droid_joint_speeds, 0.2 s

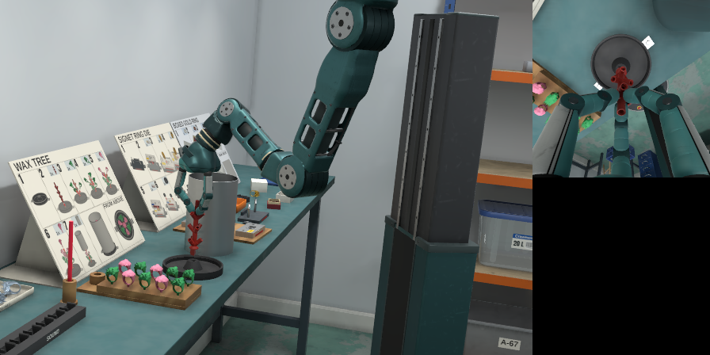R joints 60 14 105 31 -92 137, 330 -326 157, 0 0 -100, -99 14 0, 7, tips 0 -12 151, 10 6 151, -10 6 151. Torso joints 826. Base. Camera 567 1387 570, -22 -96 -19, -97 21 8

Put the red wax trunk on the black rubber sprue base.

[-0.02, 0.00, -0.04, -0.06, 0.06, 0.11, 1.00, 0.000, 0.000, 0.000, 0.000, 0.000, 0.000, 0.000, 0.000, 0.000, 0.000, 0.000, 0.000, 0.00]
